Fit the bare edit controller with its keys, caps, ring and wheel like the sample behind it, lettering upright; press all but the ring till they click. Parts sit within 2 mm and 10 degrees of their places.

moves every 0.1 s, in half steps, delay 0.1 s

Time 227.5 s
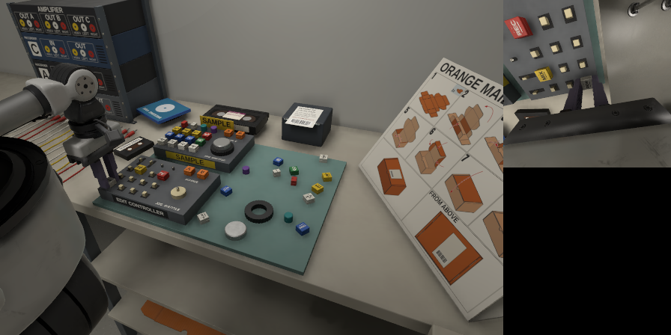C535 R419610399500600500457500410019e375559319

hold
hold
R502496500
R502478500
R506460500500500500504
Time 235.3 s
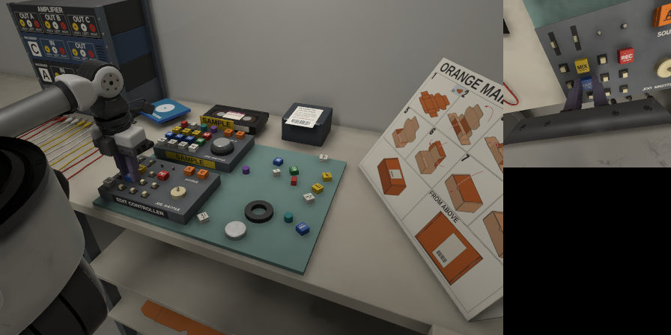C535 R430610403500600500590500457018e379560327

hold
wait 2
R500496500
R502480500
R510464503500500500505
R543466512500502500500
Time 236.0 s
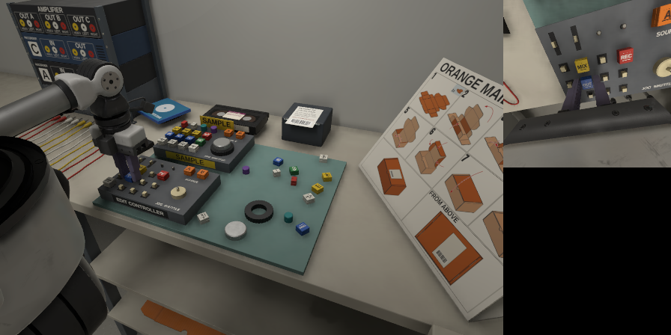C535 R430608403500600500590500457023e380558328

R583480521500506500500
R612494529500508500500
R622498532500508500500e566498580
R626500532500510500500e576502581
R626502532500510500500
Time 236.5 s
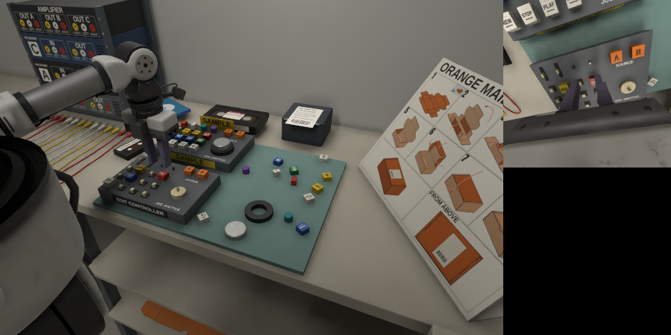C535 R453604409500600500588500452028e393556345

R626504532502510500500
R624506532502510500500
R626506532502510498500
R624508532500510498500
R624514532500510500500
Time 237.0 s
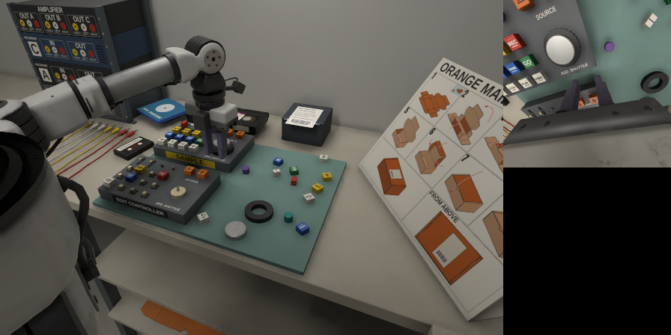C535 R485605417500600500583500445028e416555361

R622516532500510500500
R612520527502508500500
R596524524502508498500
R569526518
R543526512500504500500
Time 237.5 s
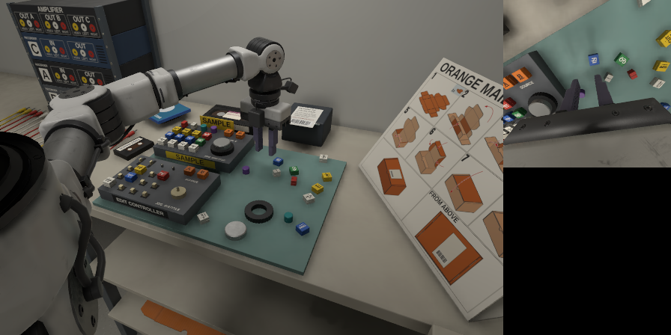C535 R512610424500600500579500438028e440556369

R518518505
R506510502
R500504502
hold
hold
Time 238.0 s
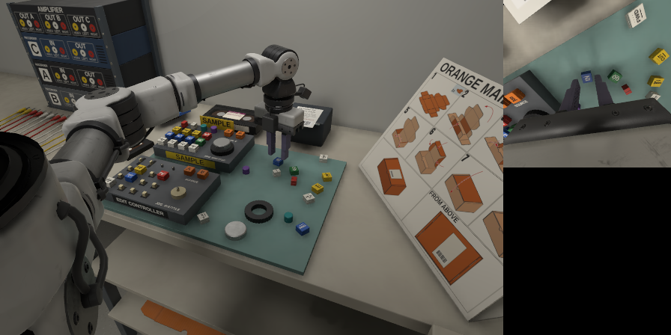C535 R516613425500600500578500438028e443557370

hold
hold
R500510500
R500520500
R500526500
R500522500
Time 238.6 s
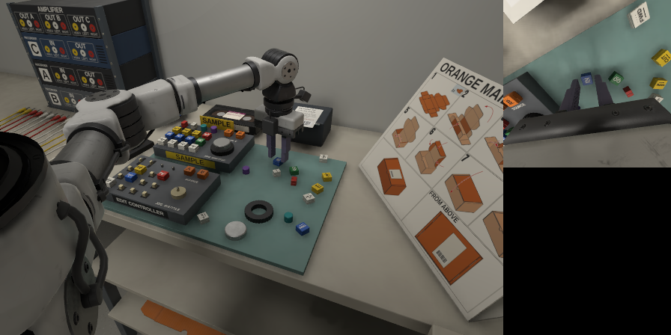C535 R516616425500600500578500438028e443558370

R500516500
R498510500500500500471
R500504500
hold
hold
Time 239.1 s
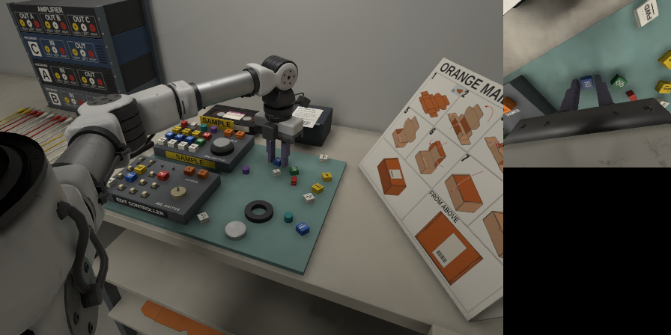C535 R516618425500600500578500438028e444559370

hold
hold
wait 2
R492482497
R478462496500502500500e474492496
R447448490500514500500e447486492
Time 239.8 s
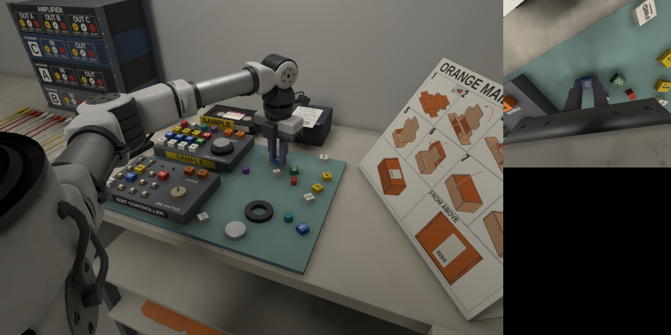C535 R514615424500600500578500437019e442558369

R417450483500528500500
R391454479500542500500
R376462476500552500500
R368472473498558500500
R364480471498558500500
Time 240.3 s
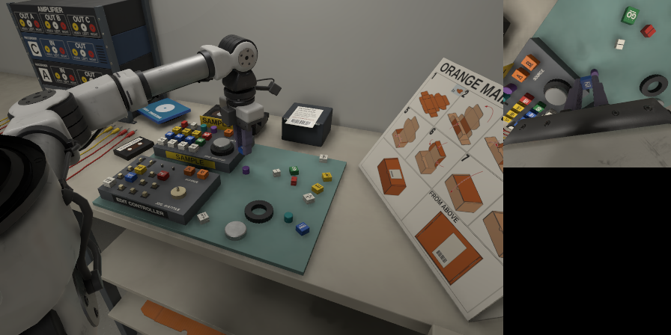C535 R488604419501600501550501414019e417554362

R364486473498558502500
R362488473500558502500
R364492473500560500500
R364494473498560500500
R364500473498558502500
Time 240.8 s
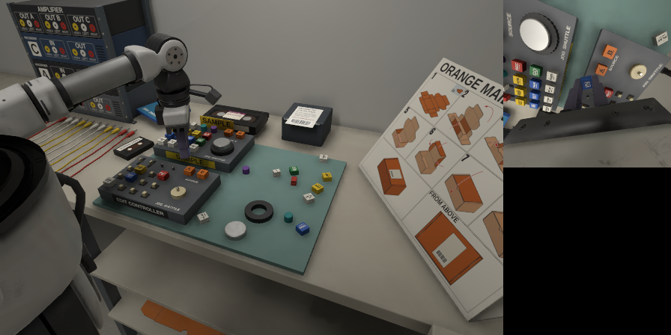C535 R454602412501600501502501400019e393553344

R366502473500558502500e434508424
R378506476500552500500
R397510479500546500500
R427512486500534502500
R451512490500522502500
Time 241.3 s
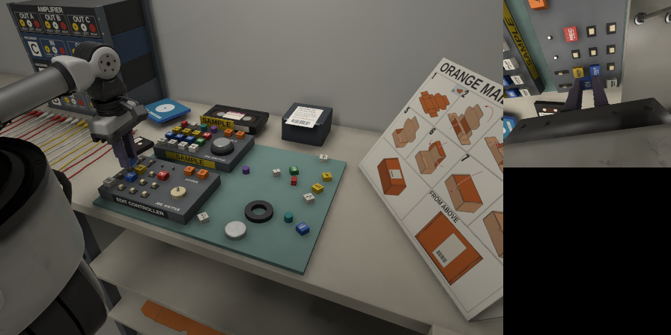C535 R426603407501600501461501408019e380555328

R474510494
R488508497
hold
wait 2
R502500500500502500500
hold
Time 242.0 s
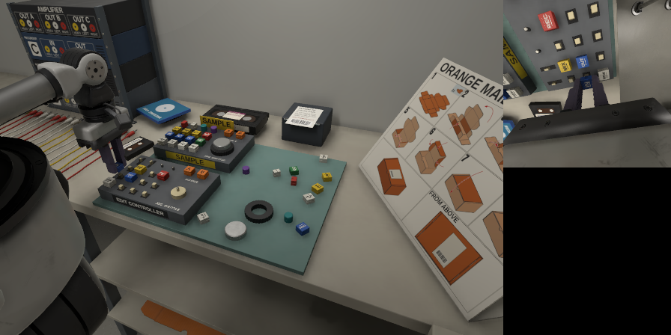C535 R422605406500600501457501410019e379555326

R500500500
hold
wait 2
R500508502
R500516502
R500520500
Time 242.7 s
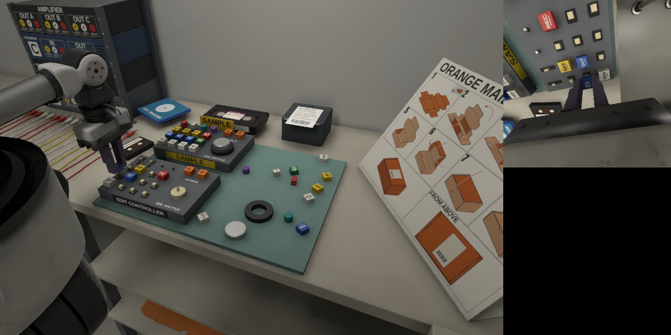C535 R422606406500600500457500410019e379556326

R500518500
R500520500
R500522500
R500532500
R500530500
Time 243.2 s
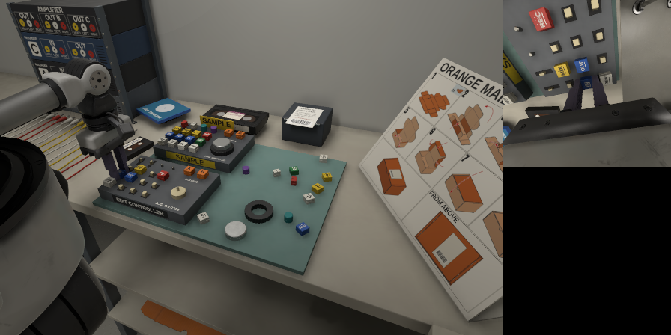C535 R422610406500600501456501410019e379558326

R500530500
hold
hold
R500516500
R500504502498500500510
R500502500498500500505
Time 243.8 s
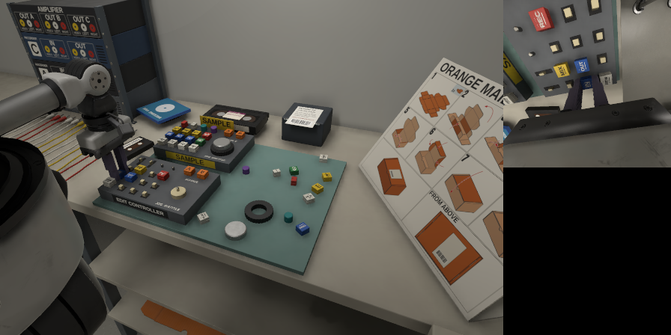C535 R422610406500600500456500410019e379558326

hold
hold
hold
hold
R500494500
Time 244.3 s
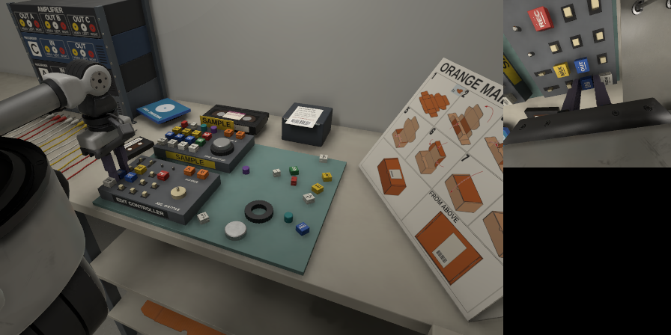C535 R422610406500600500457500410024e379558326

R502478500
R510462499500498500504
R545466494500492500500
R586482485500486500500
R618494480500478500500e529506543
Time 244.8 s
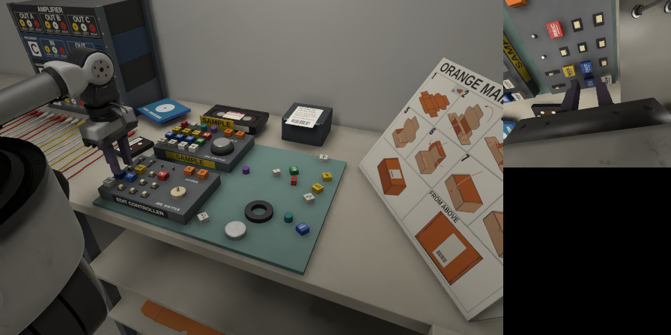C535 R430604405500600500461500408028e380555329

R632496477500474500500e538506553
R638498477500470500500e549506562
R638502477500470500500
R638502477500470500500
R639506475500470498500
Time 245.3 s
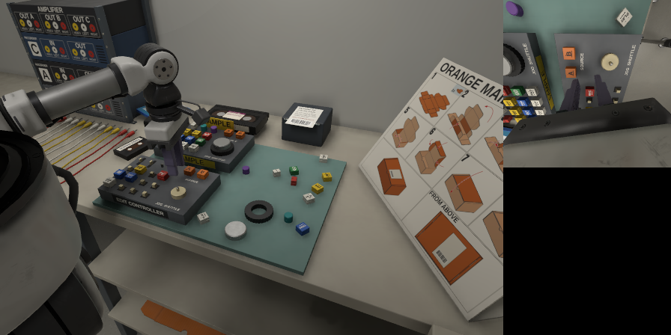C535 R464604399499600500485500401028e392555344

R639504475500470498500
R639506475500470498500
R639508475500470500500
R638510477500470500500e603506561
R638514477500470500500e606514553
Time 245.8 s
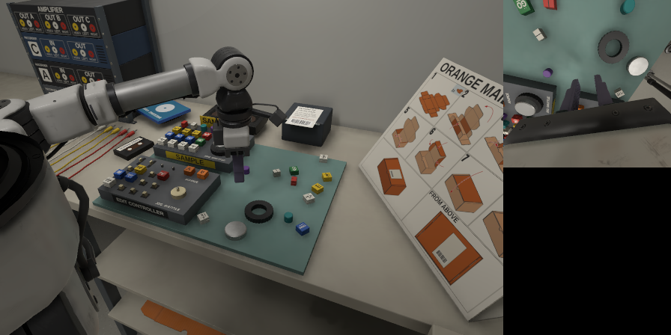C535 R499605393499600500510500401028e415555360

R634516477500470498500
R620518478500472498500
R602522482500476498500
R571524488500482498500
R545522492500490500500
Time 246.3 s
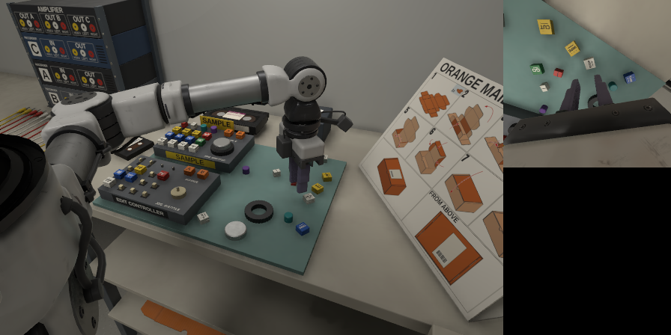C535 R527610388500600500532500405028e438558369

R520516496
R508510499502498500500
R502506502
R500502500500500498500
hold
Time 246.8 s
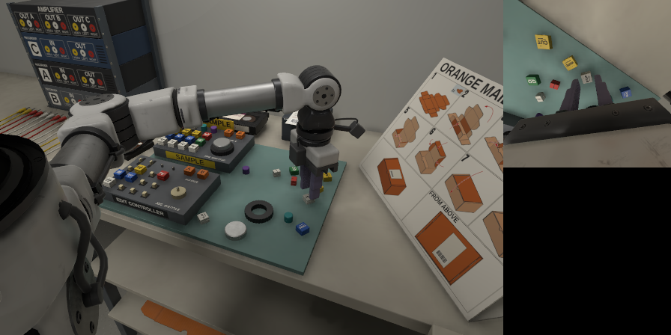C535 R530613387500600500534500406028e441559369

hold
hold
R500510502
R500522502500498500500
R498526502
R498522500
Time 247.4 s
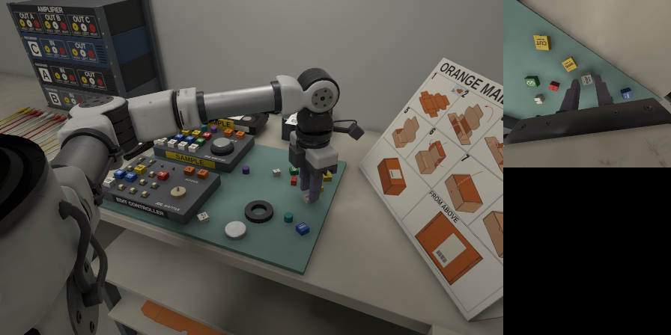C535 R530616387501600500535500406028e440561369

R500514500
R500510500500500500472
hold
R500502500
hold
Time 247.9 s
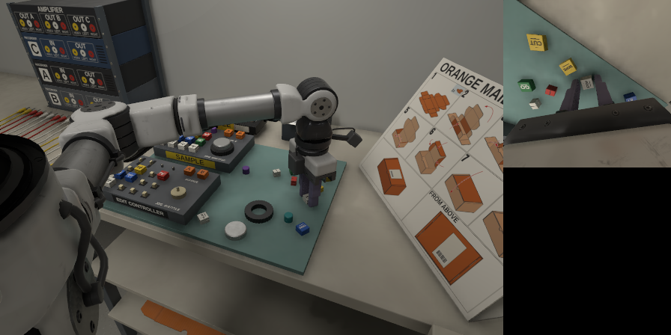C535 R530618387501600500535500406021e440562369

hold
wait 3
R490482499
R476464502
R445450506500506500500
R419450505500514500500
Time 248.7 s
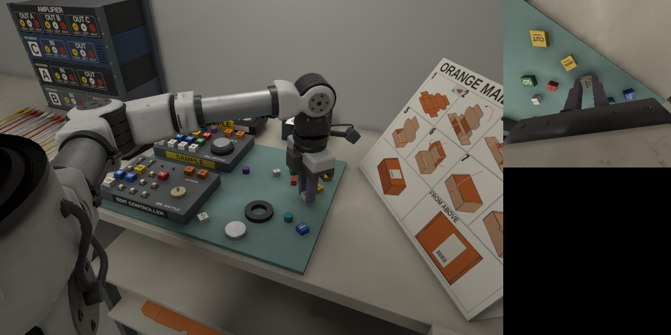C535 R527614388501600500535500406019e436559368

R393456509500522500500e404482472
R381466508500528502500e401492464
R373474510500530502500
R373478508500530502500
R373482510498530500500
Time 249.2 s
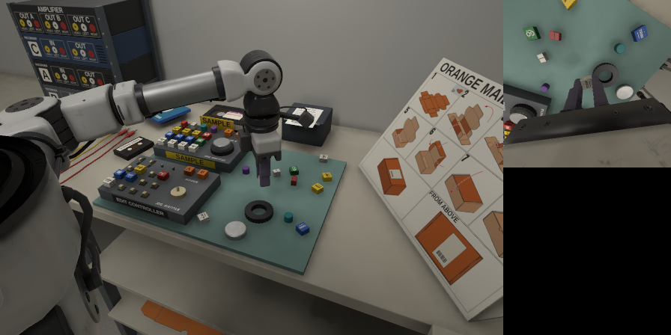C535 R499605390501600501514501401019e410556358

R373486510498530500500
R371492509500530502500
R371494509500532502500
R371496509500532502500e430504428
R371498509500530500500
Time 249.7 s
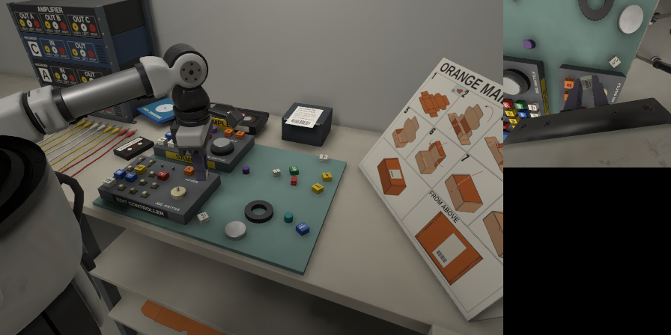C535 R466602392500600500487500401019e389555341

R373502510500530500500
R375502510500530500500
R383506508500528502500
R397508508500524502500
R425510506500516502500
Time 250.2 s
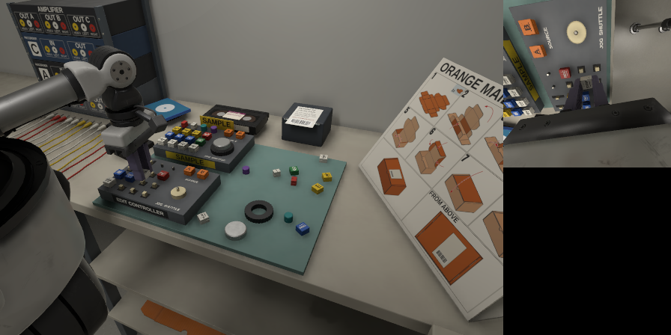C535 R435602394500600500463500407019e377556323

R450512504500510500500
R474510502500506500500
R488506501
hold
R500502500
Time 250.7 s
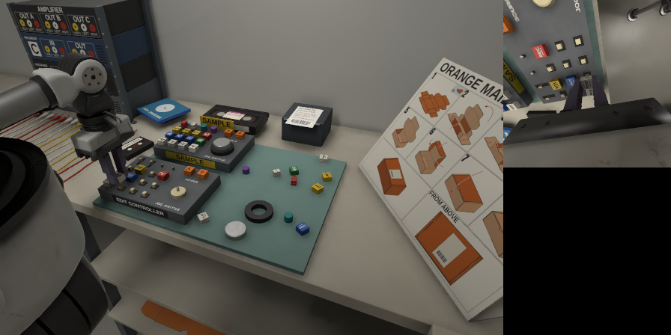C535 R426605395500600500457500410019e375557320

hold
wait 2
R500508500
R500516500
R500520500
R500518500
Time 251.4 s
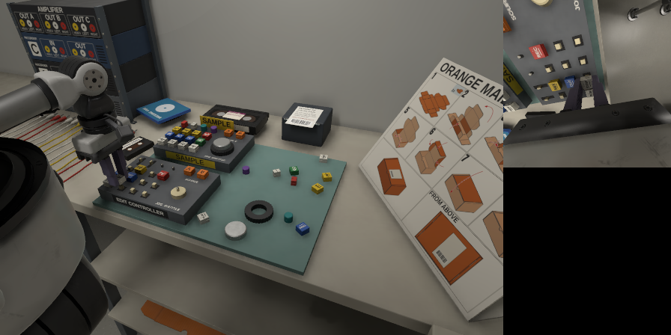C535 R426607395500600500457500410019e375558320

R500520500
R500522500
R500526500
R500530500
R500530500e502522498
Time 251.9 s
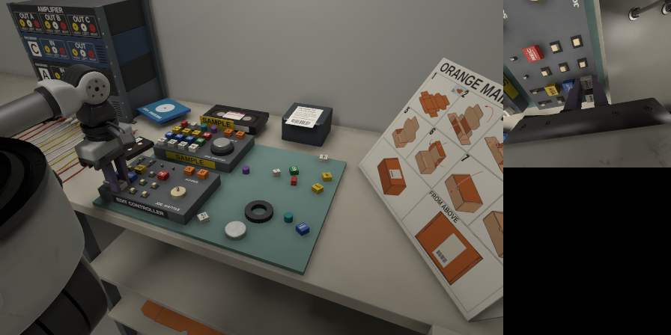C535 R426610395500600501457501410019e375559319

hold
hold
hold
R502516502
R502504502498500500510
R500500502498500500505
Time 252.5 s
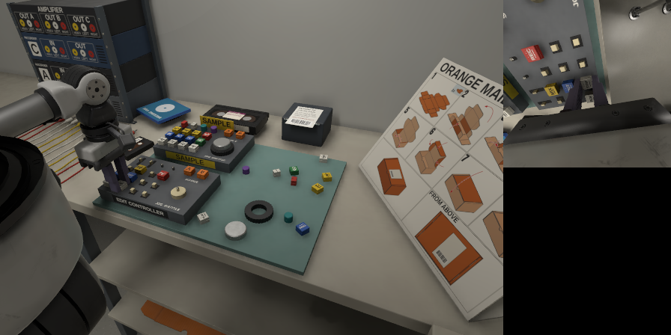C535 R426610395500600500457500410019e376560320

hold
hold
R502500500
hold
R500496500
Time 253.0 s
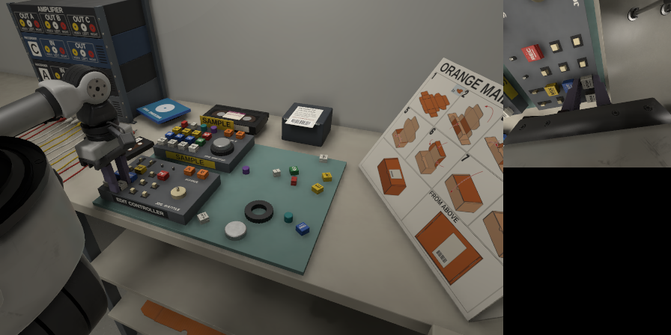C535 R426610395500600500457500410024e376560320

R500480500
R508464497500500500504
R543466486500504500500
R582480475500510500500
R611494467500518500500
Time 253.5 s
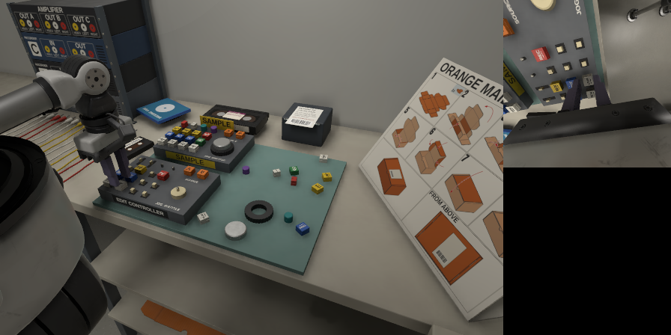C535 R431604393500600500455500411028e377557323

R619498464500520500500
R622500462500522500500e539506559
R624500462500522500500
R624502462500522498500
R622504462500522498500
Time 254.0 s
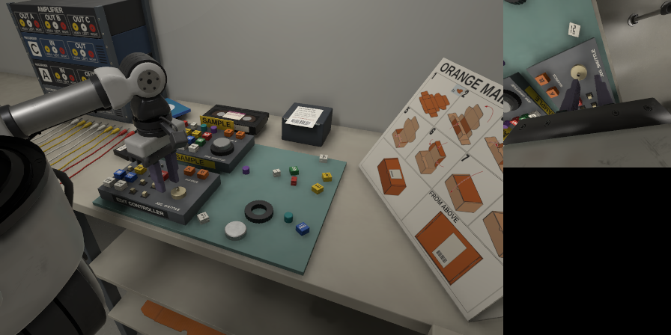C535 R461604384500600500440500420028e387557338

R622506462500522498500
R624506462500522500500
R624508462500522500500e588502574
R622508462500522500500e593510568
R622512462500522498500e601510563
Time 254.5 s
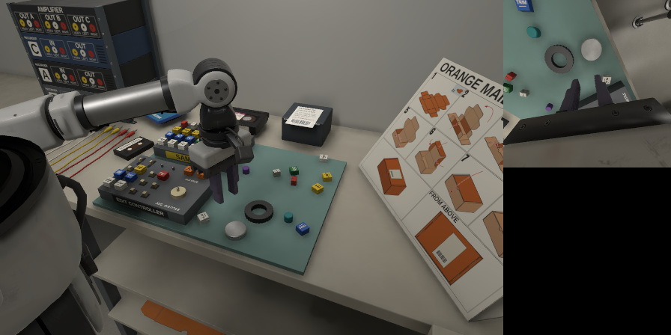C535 R492605374500600500426500433028e407557356

R619516464500522500500
R609522465500520500500
R595522470500518498500
R568524478500512498500
R543522488500508498500
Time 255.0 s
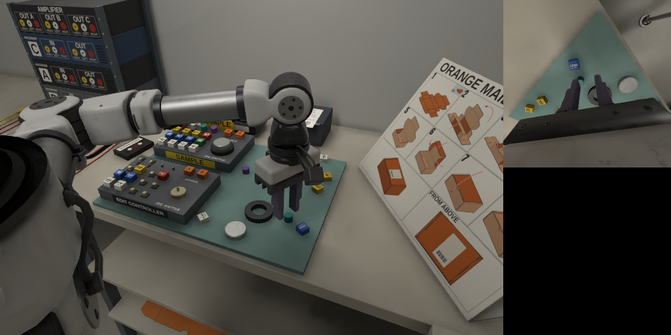C535 R519610366500600500415500447028e430558367

R520516496
R508510499
hold
R500502500
hold
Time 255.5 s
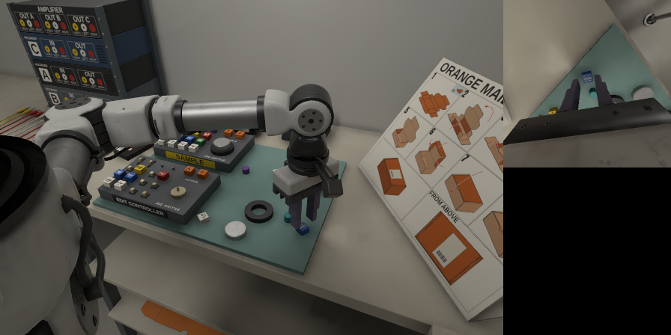C535 R523613365501600500414501449028e432559367

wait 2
R498510500
R498520500
R500526500
R500522500
R500516500
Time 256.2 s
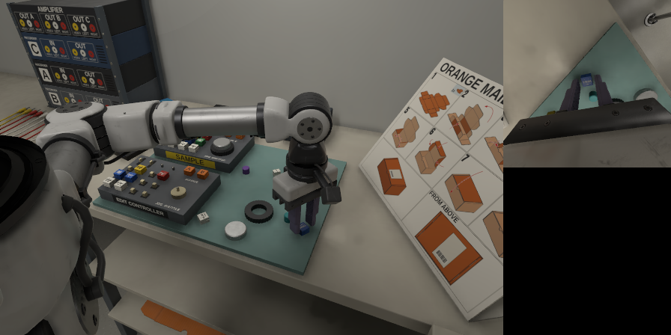C535 R523617365501600500414501449028e432561367

R500510500500502500472
hold
hold
hold
hold
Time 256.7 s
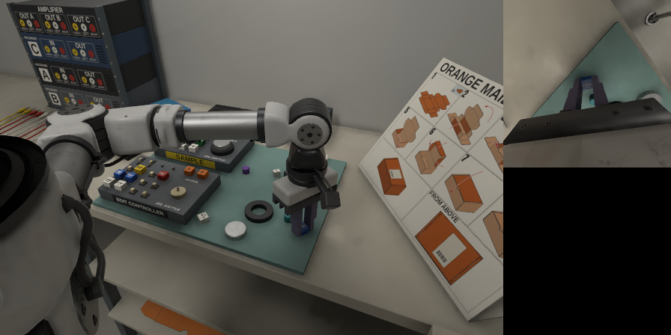C535 R523618365501600500414501449019e432562367

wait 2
R492482503
R479462508500496500500e480486496
R452448518500478500500e455482488
R423450528498456502500e430486476
R398456540498430502500
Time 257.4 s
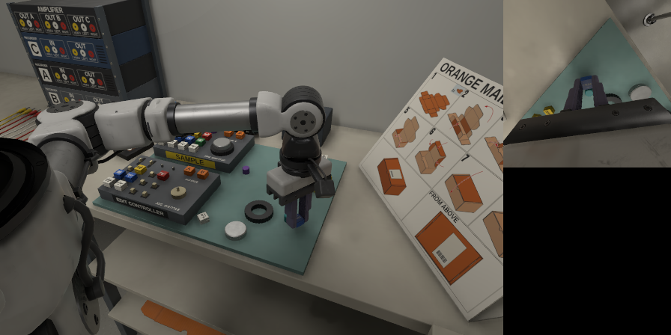C535 R517611367501600500419501441018e423559364

R386464545500414500500
R380474548500408500500
R377478550500408500500
R377484550500406502500
R378488548500406502500e421498435
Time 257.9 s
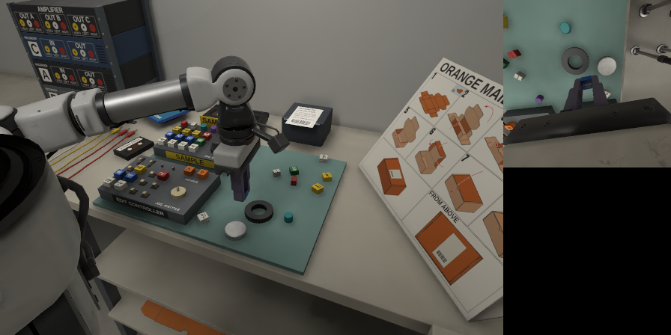C535 R488603379501600500480500402018e399556350

R376492548500406502500e427478434
R375496550500406500500e435464434
R375498550500406500500
R380502548500408500500
R390506545500416502500
